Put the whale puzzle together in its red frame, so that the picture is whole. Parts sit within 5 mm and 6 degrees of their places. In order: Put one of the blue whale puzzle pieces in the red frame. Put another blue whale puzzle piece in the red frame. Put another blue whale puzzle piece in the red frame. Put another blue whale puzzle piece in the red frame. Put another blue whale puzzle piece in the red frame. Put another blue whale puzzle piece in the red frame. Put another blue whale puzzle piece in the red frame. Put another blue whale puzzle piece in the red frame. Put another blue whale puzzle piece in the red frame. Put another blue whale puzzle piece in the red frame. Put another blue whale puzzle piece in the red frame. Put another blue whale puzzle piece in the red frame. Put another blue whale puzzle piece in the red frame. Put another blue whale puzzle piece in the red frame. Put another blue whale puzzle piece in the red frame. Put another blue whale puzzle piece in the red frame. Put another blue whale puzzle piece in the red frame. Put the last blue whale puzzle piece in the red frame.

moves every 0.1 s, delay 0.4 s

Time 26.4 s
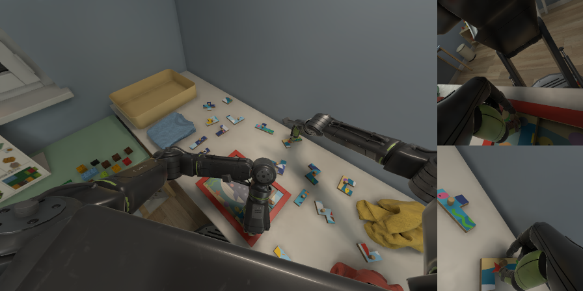C554 R587646361501600499529500596008t515531625i515565625m506544574r490540566l479539560e606567271 L517644267495600497510504599002t515466625i516442626m506456571r490459562l479460557e454605305

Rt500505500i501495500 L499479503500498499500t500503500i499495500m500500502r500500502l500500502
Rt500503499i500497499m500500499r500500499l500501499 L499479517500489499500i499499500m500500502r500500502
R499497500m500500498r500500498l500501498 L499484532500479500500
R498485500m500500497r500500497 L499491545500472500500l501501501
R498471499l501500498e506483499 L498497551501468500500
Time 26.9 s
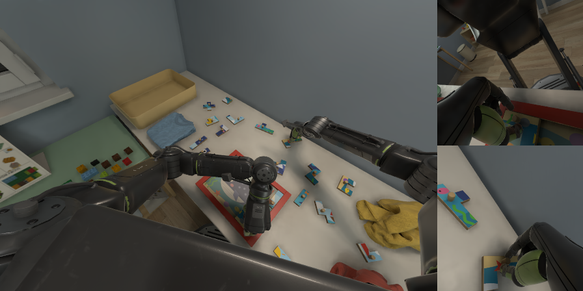C554 R587648361501600499529500596001t515536625i516560626m506544574r490540566l479539560e605569272 L517641267495600497510504599015t515474624i515433626m506456572r490459564l478460558e455604305

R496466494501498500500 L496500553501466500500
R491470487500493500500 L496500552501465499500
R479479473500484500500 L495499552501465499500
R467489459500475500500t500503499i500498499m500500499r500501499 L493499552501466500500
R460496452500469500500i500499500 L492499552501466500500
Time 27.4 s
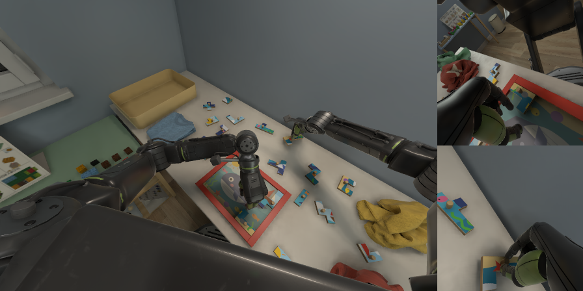C555 R587640361501600500529500596001t515536625i516559625m506544571r490540563l479539557e607565271 L517635288497600496465503594015t515474625i515432626m506456574r490459566l479461560e443601309

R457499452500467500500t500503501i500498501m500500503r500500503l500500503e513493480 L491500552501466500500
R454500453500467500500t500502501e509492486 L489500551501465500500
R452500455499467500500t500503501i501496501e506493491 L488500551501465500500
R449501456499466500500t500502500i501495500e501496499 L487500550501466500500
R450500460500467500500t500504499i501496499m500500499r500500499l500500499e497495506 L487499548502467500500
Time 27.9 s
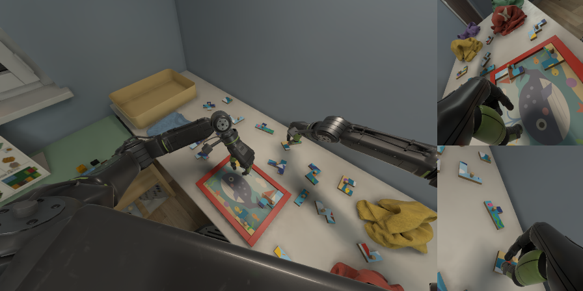C554 R573633343501600501490499599000t515540624i516556625m506544571r490541563l479539557e616560260 L515635317500600496415502553015t515474625i515432626m506456574r490459566l479461560e429599309

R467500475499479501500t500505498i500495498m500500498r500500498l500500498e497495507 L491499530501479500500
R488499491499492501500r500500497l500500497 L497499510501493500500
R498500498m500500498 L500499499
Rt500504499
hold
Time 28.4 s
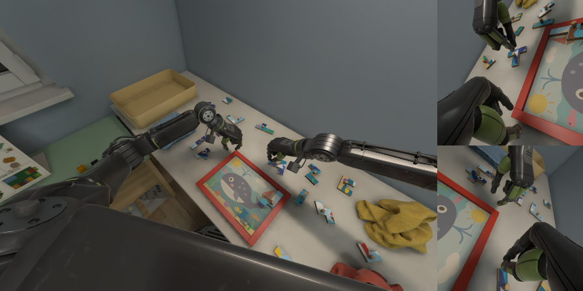C554 R548633321501600501436500577000t515542625i517553626m506544573r490540565l479539559e618557257 L509636344502600497400502494015t515474625i515432626m506456574r490459566l479461560e421598308

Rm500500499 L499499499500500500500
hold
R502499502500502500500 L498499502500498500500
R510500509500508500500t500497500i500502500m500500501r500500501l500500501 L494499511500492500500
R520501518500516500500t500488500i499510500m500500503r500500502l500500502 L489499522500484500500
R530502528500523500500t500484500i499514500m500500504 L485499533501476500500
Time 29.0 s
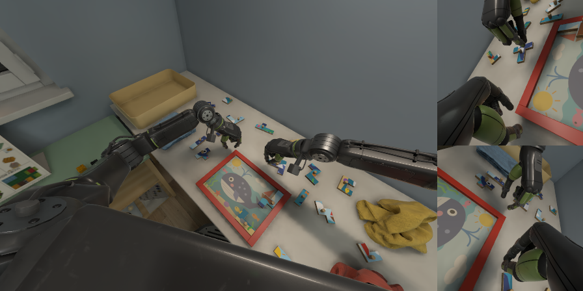C554 R547633321500600500434500575000t515542625i516554626m506544571r490540563l479539557e618556258 L509635344502600498400502492015t515474625i515432626m506456574r490459566l479461560e421598308

R536502535500528500500t500487500i499511500r500500502 L482499540501471500500
R539503537500531500500i499506500l501500501 L480499544500468500500
R539502538500532499500 L480499544500468501500
R540502538500532499500e490506515 L480499544501468501500
R539504537500531500500e487504519 L481499543501469501500
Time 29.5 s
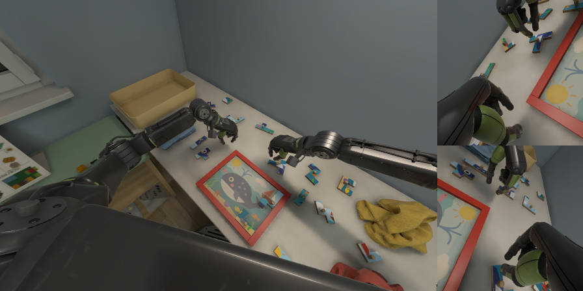C554 R555634328500600500451500587004t515533625i516561626m506544573r490540564l478539559e618558257 L505635354502600499404501471015t515474625i515432626m506456574r490459566l479461560e419598308

R537506536500529500500 L480499544501468501500
R531510530500525499500 L481500543501468501500
R519514518500516499500 L482503541501470501500
R508515507501507499500 L484506534500475501500
R502508502 L490512521500484501500
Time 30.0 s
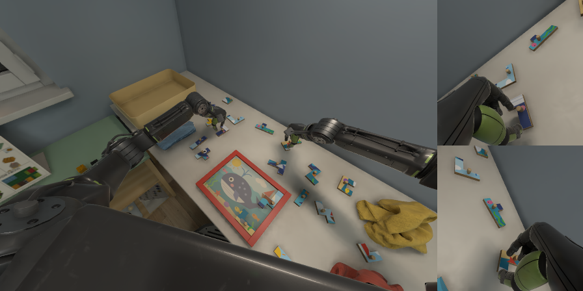C555 R576637348500600499507501600014t515526625i515567626m507544575r490540566l479539559e614562263 L495635378502600499437501422015t515474625i515432626m506456574r490459566l479461560e422597309

L496514508501493500500
L499509501501498500500
hold
hold
hold
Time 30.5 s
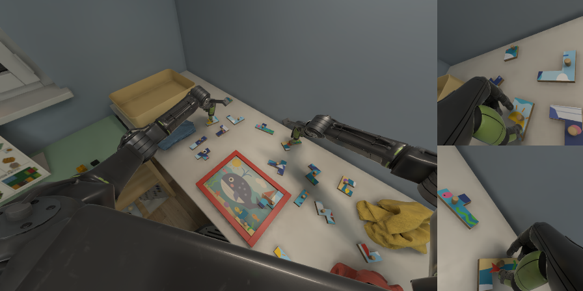C555 R586643357501600499532501595014t515526625i515567626m507544575r490540566l479539559e608567268 L486639397501600499480500402015t515474625i515432626m506456574r490459566l479461560e433594313

hold
hold
L501498498
hold
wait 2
R499504499t500506500i500494500
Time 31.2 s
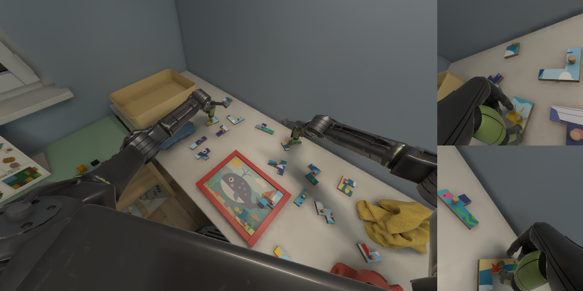C555 R586643357501600499532500595014t515526625i515567626m507544575r490540566l479539559e608567269 L486641398501600500482500402015t515474625i515432626m506456574r490459566l479461560e434595313

R499508499
R500510499t500506500i501493500
R500510499t500505500i501493500
R500506498t500505500i501494500
R499501499t500505500i501493500
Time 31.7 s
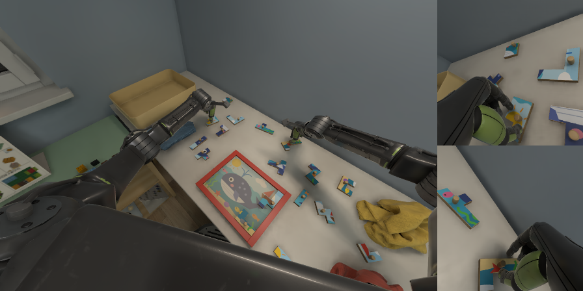C555 R585645357501600499531501595010t515529625i515564626m507544575r490540566l479539559e608567269 L486641398501600500482500402015t515474625i515432626m506456574r490459566l479461560e434595313

Rt500503499i500496499
R499497499i500495498m500500498r500500499l500500499
R500486499i501496497m500500497r500500498l500500498
R499473499e505485499
R495467497500497500500i500499498m500500498r500501498l500500498e506481499
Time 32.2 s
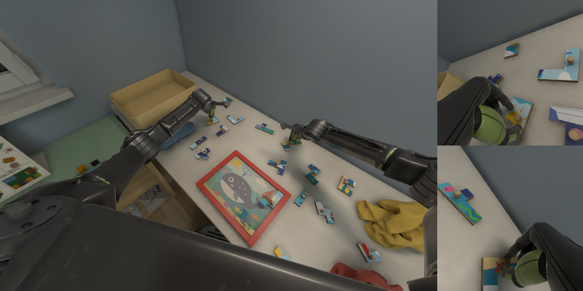C555 R586648357501600499531500595002t515534625i516557627m506544575r490540566l479539559e607570269 L486641398501600500482500402015t515474625i515432626m506456574r490459566l479461560e434595313

R487469495500493500500 L499498499
R470478490500484500500
R454488484500475500500
R444496479500470500500
R442498477500468500500e498496503
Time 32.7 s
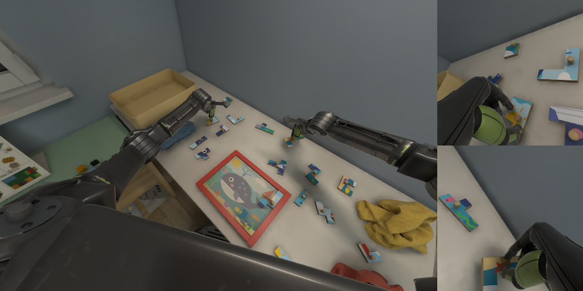C555 R584637357501600499529500596002t515533625i516557625m507544571r490541563l479539557e610564268 L486641398501600500482500402015t515474625i515432626m506456574r490459566l479461560e434595313

R441499474500467500500e496495506
R442499472500466500500e494496508
R444500469500466500500e492497510
R446499467500466501500e490495512
R448500464500467501500e488495514
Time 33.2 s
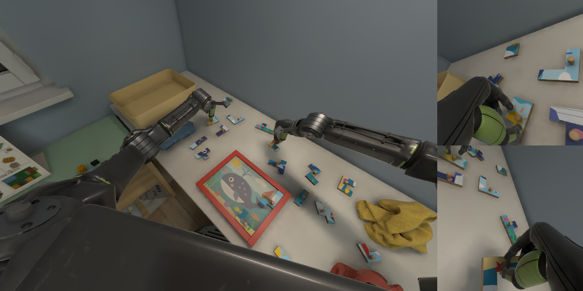C555 R558633348501600500479500598002t515533625i516557625m507544571r490541563l479539557e611561267 L486641398501600500482500402015t515474625i515432626m506456574r490459566l479461560e434595313

R449499463500467500500e486493516
R450500460500466500500
R451499458500466500500t501504499m500499499
R454500456499467500500
R456500455499467500500
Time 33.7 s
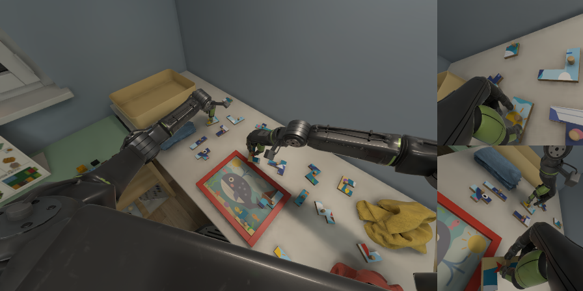C555 R529633331500600500426500567002t515533625i516557625m507544571r490541563l479539557e607558273 L486641398501600500482500402015t515474625i515432626m506456574r490459566l479461560e434595313

R458501453500467500500e472508519
R461502453500468500500e471509518
R470508462500475500500e474512514
R480513474500483500500e480514509
R491515486500492500500e488513504
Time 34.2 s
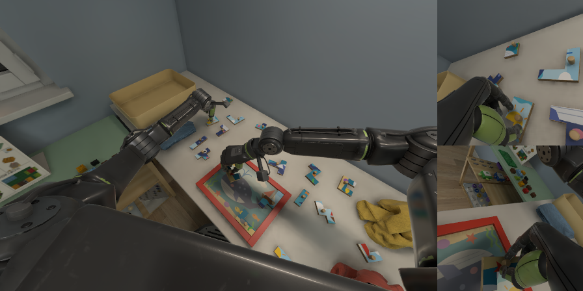C555 R504633308500600500401500511002t515533625i516557625m507543570r490541563l479539557e596559282 L486641398501600500482500402015t515474625i515432626m506456574r490459566l479461560e434595313

R498513495e496511500
R501507499e499506499
hold
R500499499500500500500
hold
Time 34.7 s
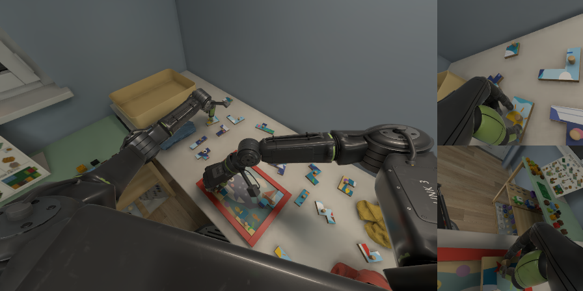C555 R492639294501600500403500477002t515533625i516557625m507543570r490541563l479539557e585564289 L487641398501600500482500402015t515474625i515432626m506456574r490459566l479461560e435595313

hold
R499502499503500496500
R498505499505500491500
R498505498504500493500
R499505498
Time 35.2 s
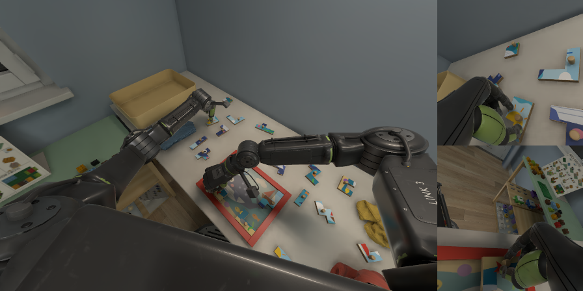C555 R492641294500600499403500477002t515533625i516557625m507543570r490541563l479539557e584566289 L487641398501600500482500402015t515474625i515432626m506456574r490459566l479461560e435595313

R500505499
R501505499
R500505499
R499505499
R500503499
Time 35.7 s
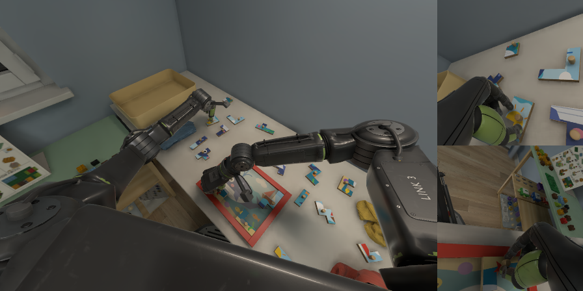C555 R491643294509600504403510477002t515533625i516557625m507543570r490541563l479539557e580564292 L487641398501600500482500402015t515474625i515432626m506456574r490459566l479461560e435595313

hold
hold
Rt500502500i500499500 L500503500t500494500i501506500
R500499499t500499500i500499500 L500507500501500501500
Rt500498500i500502500 L501509499t500494500i501506500
Rt500496500i499504500 L501508499t500494500i500506500
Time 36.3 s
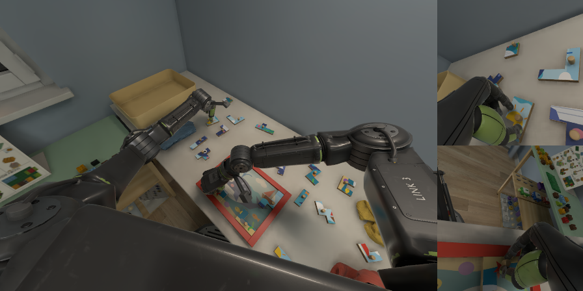C555 R491646294509600504403509477002t515533625i516557625m507543570r490541563l479539557e579566292 L487641398501600500482500402015t515474625i515432626m506456574r490459566l479461560e435595313

Rt500492500i499511500m500500501r500500501l500500501 L500504499t500495500i500506500
R501497498t500494500i499512500m500500502r500500502l500500502 L500501498t500495500i501506500
R501488498t500497500i499513500 Lt500498499i501503499
R503478498i499505500m500500502l500500502 L500497499t500496498i501504498m500500499r500500499l500500499
R518477497500503500500i500499500m500500502r500499501e519483494 L500486499m500500498r500500498l500500498
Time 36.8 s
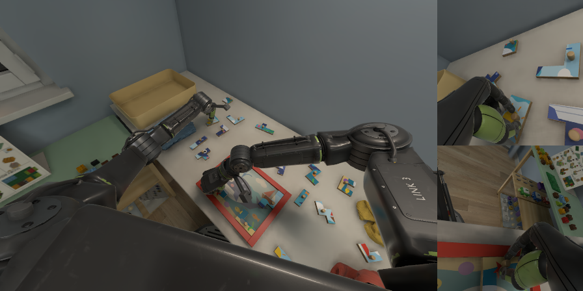C555 R491646294509600504403510477004t515531625i516557625m507543570r490541563l479539557e579565292 L487645398500600501482501402005t515467625i516439626m506456574r490459566l479461560e436596312

R535481495500506501500e534482485 L501473499m500500497r500500497
R551487492499508501500 L502468495500504500500t500497499l500499498
R560492488499510501500 L504470491500510500500
R564496486499511501500 L506481484500519500500e483494500
R563497485499511501500 L509490478500527499500
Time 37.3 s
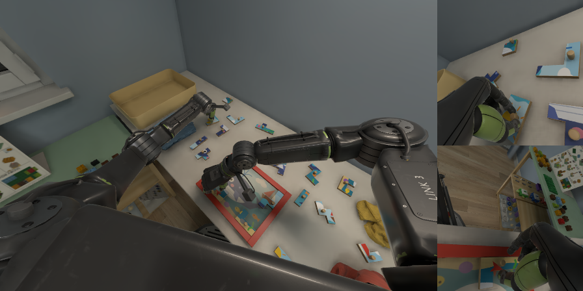C555 R494639293509600504403510479016t515526625i515570625m507543573r490541565l478539559e583560290 L487643398500600501482501402001t515465624i516442626m506456573r490459565l479461559e435596312

R562496484499511501500e547491439 L509497474500532500500
R562496482500511501500e542493430 L509499473500534500500
R562496480500511501500e534494425 L509499473499534499500
R562497477499511501500 L510498473499533499500
R561497476499511501500 L510499472500533500500
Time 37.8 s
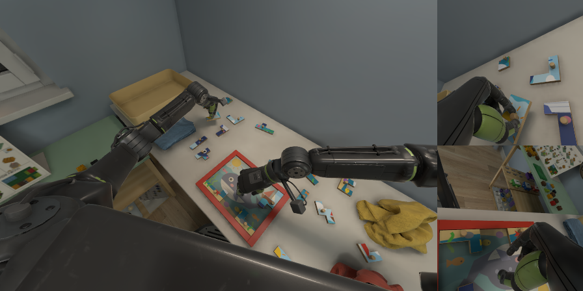C555 R524635287507600502400507497015t515526625i515568625m507543574r491540566l478539559e611555268 L489632392500600501457501410001t515465624i516442625m506456571r490459563l478460557e427593313

R560496474499511501500 L510499473500534500500
R559496473499511500500 L509500473499534500500
R558496472500511500500 L509499474499534499500
R557496470500511501500 L509499473500533500500
R557496467499511501500e477506439 L508499473500533500500
